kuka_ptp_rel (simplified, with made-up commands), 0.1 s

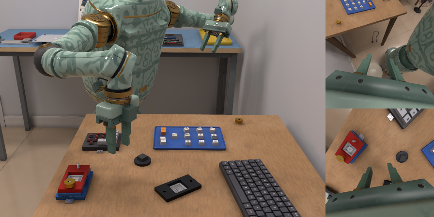R joints 87 74 -58 75 -144 125 133, 518 -578 94, -2 -4 -100, -2 100 -4, 44. L joints 75 62 -41 134 -96 94 -56, 399 147 177, -7 -65 -76, -99 10 0, 47. Torso joints 159. Base. Camera 1040 -1162 531, -51 76 -40, 83 55 0

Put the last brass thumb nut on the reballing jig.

R: PTP_REL {A1 0.58, A2 -1.41, A3 -0.58, A4 2.74, A5 -0.45, A6 0.75, A7 -1.22}
L: PTP_REL {A1 -0.02, A2 0.01, A3 -0.01, A4 -0.05, A5 0.01, A6 0.00, A7 -0.07}
